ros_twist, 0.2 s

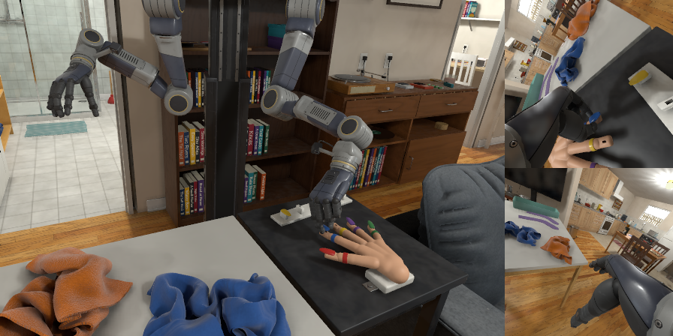R 227 -432 232, 36 15 -92, 87 -42 27, 96, tips 15 -12 123, 21 106 124, 4 106 125, -13 107 122, -28 104 102. L 553 163 47, 22 13 -97, -49 87 0, 3, tips 15 -33 124, 16 -59 125, 7 -43 68, -10 -41 61, -21 -40 55. Base. Camera 1216 -168 510, -89 19 -41, 18 98 6

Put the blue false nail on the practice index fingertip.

right_twist: {linear: {x: 0.000, y: 0.000, z: 0.000}, angular: {x: 0.00, y: 0.00, z: 0.00}}
right_gripper: {position: 0.096}
right_thumb: {thumb_x: 0.000, thumb_y: 0.000, thumb_z: 0.000}
right_index: {index_x: 0.000, index_y: 0.000, index_z: 0.000}
right_middle: {middle_x: 0.000, middle_y: 0.000, middle_z: 0.000}
right_ring: {ring_x: 0.000, ring_y: 0.000, ring_z: 0.000}
right_little: {little_x: 0.000, little_y: 0.000, little_z: 0.000}
left_twist: {linear: {x: 0.002, y: 0.003, z: -0.011}, angular: {x: 0.00, y: 0.00, z: 0.00}}
left_gripper: {position: 0.000}
left_thumb: {thumb_x: 0.000, thumb_y: 0.000, thumb_z: 0.000}
left_index: {index_x: 0.000, index_y: 0.000, index_z: 0.000}
left_middle: {middle_x: 0.000, middle_y: 0.000, middle_z: 0.000}
left_ring: {ring_x: 0.000, ring_y: 0.000, ring_z: 0.000}
left_little: {little_x: 0.000, little_y: 0.000, little_z: 0.000}
cmd_vel: {linear: {x: 0.000, y: 0.000}, angular: {z: 0.00}}
